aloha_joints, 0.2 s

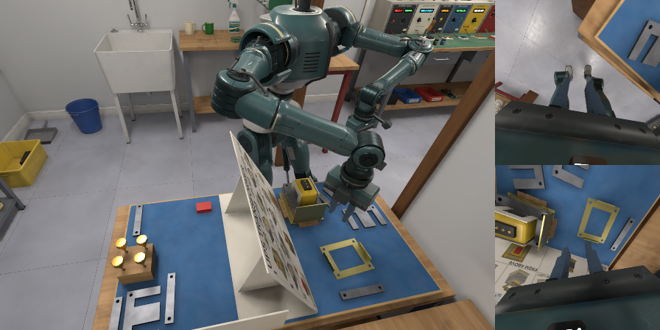R joints 102 64 -113 95 -86 77 -59, 466 -372 165, 0 1 -100, 100 -2 0, 29. L joints 86 18 -107 114 -101 75 86, 329 18 104, 0 -1 -100, -21 -98 1, 30. Torso joints 492. Base. Camera 565 -857 693, -49 56 -66, 73 68 4
[1.509, 0.319, -1.866, 1.993, -1.756, 1.305, 1.493, 0.27, 1.773, 1.114, -1.977, 1.652, -1.494, 1.338, -1.038, 0.26, 0.492, 0.000, 0.000, 0.000]

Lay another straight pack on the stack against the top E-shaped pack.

[1.509, 0.320, -1.866, 1.991, -1.754, 1.304, 1.490, 0.27, 1.772, 1.113, -1.977, 1.651, -1.494, 1.337, -1.037, 0.26, 0.492, -0.011, -0.029, 0.090]
